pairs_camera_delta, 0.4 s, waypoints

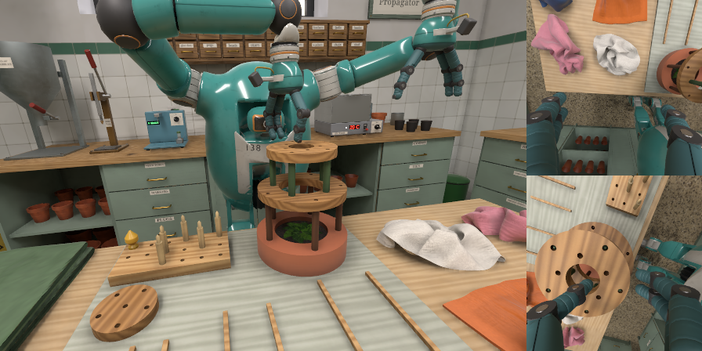R 53 -94 560, 6 95 30, -53 -22 82, 59, tips 0 -38 145, 12 38 147, -12 38 147. L 380 -196 579, 5 95 30, -98 10 -16, 126, tips 0 75 145, 12 -74 147, -12 -74 147. Base. Camera 1160, -4 -95 -30

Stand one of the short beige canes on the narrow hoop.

R: position x=+0 y=-8 z=-3 rotation rx=+0.0 ry=+0.0 rz=+0.1 grip=+1 thumb thumb_x=+0 thumb_y=-1 thumb_z=+0 index index_x=+0 index_y=+0 index_z=+0 middle middle_x=+0 middle_y=+0 middle_z=+0 | L: position x=+0 y=+0 z=+0 | base forward=+0 left=+0 turn_left=+0.0
